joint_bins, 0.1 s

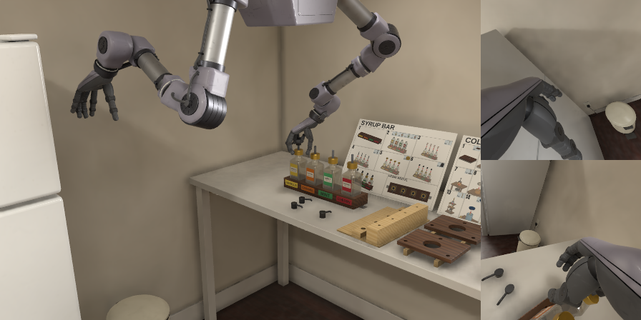R joints -44 38 100 68 -22 -40, 179 -404 185, -4 9 -99, 93 36 0, 44, tips 15 18 125, 23 76 126, 5 77 125, -11 40 66, -27 38 60. L joints -5 20 128 15 -84 13, 430 331 446, 0 0 -100, -100 0 0, 96, tips 15 12 123, 26 -105 124, 5 -106 125, -16 -106 122, -40 -102 103. Torso joints 781. Base. Camera -678 1200 703, 56 -78 -29, -82 -57 -4

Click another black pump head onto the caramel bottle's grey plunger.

139 127 116 145 103 87 115 128 128 128 128 128 128 128 128 128 128 128 128 128 128 128 128 128 128 128 128 128 255 128 128 128 128 128 128 128 128 128 128 128 128 128 128 128 128 128 128 128
